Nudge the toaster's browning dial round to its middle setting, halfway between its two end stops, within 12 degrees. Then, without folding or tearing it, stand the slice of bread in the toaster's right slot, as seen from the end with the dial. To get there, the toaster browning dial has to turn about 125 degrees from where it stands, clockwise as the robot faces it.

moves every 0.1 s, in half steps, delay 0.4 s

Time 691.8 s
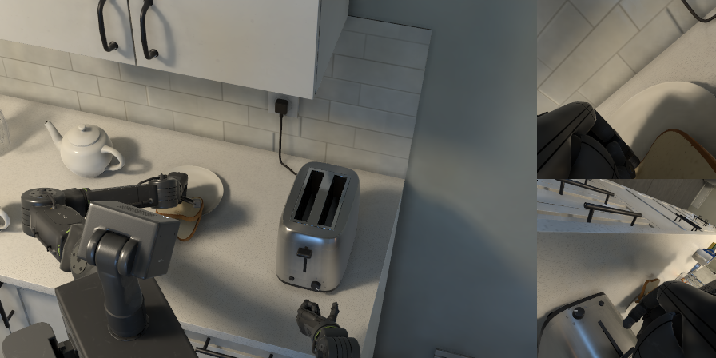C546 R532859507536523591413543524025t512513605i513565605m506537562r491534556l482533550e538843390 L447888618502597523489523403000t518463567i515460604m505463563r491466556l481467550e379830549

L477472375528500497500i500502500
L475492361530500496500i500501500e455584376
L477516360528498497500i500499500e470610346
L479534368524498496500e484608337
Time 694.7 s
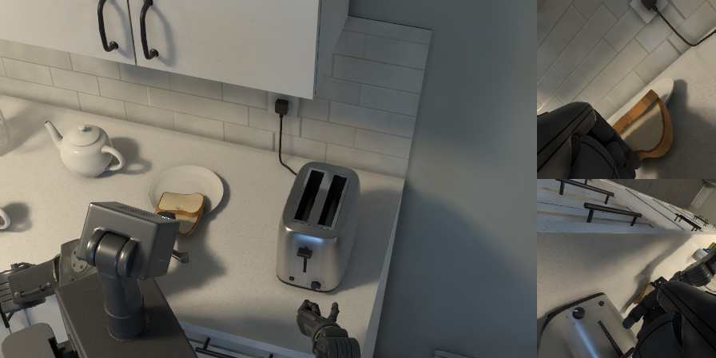C546 R532859507536523591413543524025t512513605i513565605m506537562r491534556l482533550e538843390 L442890589505588547490547412000t518463567i515461604m505463563r491466556l481467550e369853515

L495466478516508497500e480486479
L494448483524514496500
L491434486530518494500
L492428488532520494500
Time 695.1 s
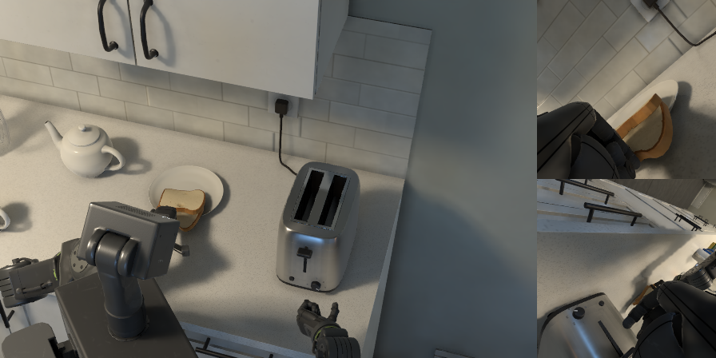C546 R532859507536523591413543524025t512513605i513565605m506537562r491534556l482533550e538843390 L442888591505589545490546412000t518463567i515460604m505463563r491466556l481467550e369852517

L492432490530520494500
L494444494524516496500e477480474
L496460495518512496500e484486482
L497476497
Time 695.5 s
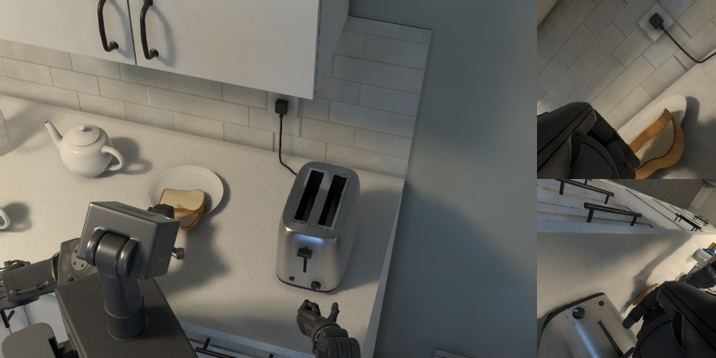C546 R532859507536523591413543524025t512513605i513565605m506537562r491534556l482533550e538843390 L442881589510583554486555418000t518463567i514460604m505463563r491466556l481467550e365850513

L499488496506504498500
hold
hold
hold
